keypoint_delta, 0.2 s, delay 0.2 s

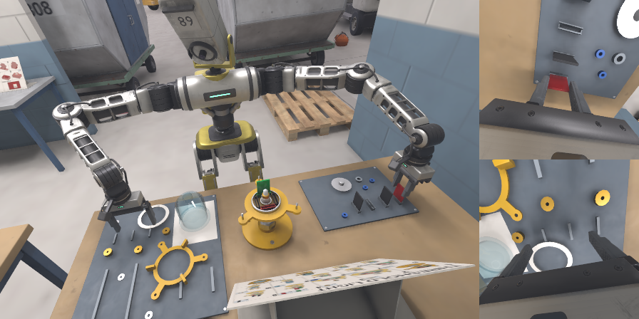R -414 625 473, 3 100 -9, -99 1 -16, 110. L 480 614 546, 0 100 0, -16 0 99, 39. Base. Camera 676, -6 63 78, 100 10 0

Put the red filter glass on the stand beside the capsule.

L500486500506499462494499538 B500500500
